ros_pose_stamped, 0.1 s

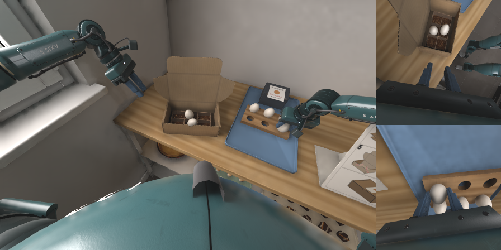R 528 -376 892, 33 -9 -94, 26 97 0, 40. L 524 231 1038, 2 -47 -88, -100 -4 0, 30. Base. Head 6 50. Camera 106 8 1356, 64 7 -77, 10 -99 0
right_pose: {position: {x: 0.5275, y: -0.3756, z: 0.8915}, orientation: {x: 0.130, y: 0.976, z: -0.023, w: 0.174}}
right_gripper: {position: 0.0402}
left_pose: {position: {x: 0.5237, y: 0.2305, z: 1.0380}, orientation: {x: 0.699, y: -0.674, z: 0.174, w: 0.165}}
left_gripper: {position: 0.0298}
base: {forward: 0.0000, left: 0.0000, turn_left: 0.000}
head: {pan: 0.103, tilt: 0.874}

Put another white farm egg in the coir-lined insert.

right_pose: {position: {x: 0.5276, y: -0.3610, z: 0.9348}, orientation: {x: 0.119, y: 0.977, z: -0.020, w: 0.176}}
right_gripper: {position: 0.0379}
left_pose: {position: {x: 0.5233, y: 0.2306, z: 1.0384}, orientation: {x: 0.699, y: -0.674, z: 0.174, w: 0.165}}
base: {forward: -0.0002, left: -0.0001, turn_left: 0.000}
